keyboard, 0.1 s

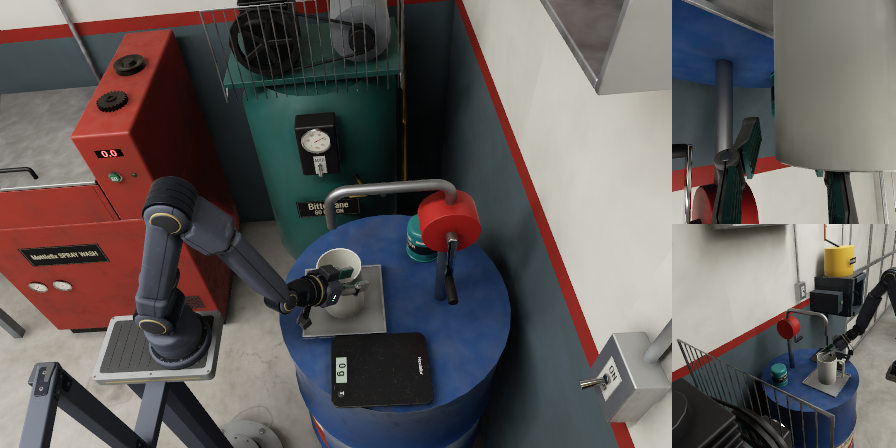R -45 932 655, 60 58 56, -68 0 73, 40. Camera 1073, -7 75 66, 100 9 0

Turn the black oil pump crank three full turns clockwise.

> r6
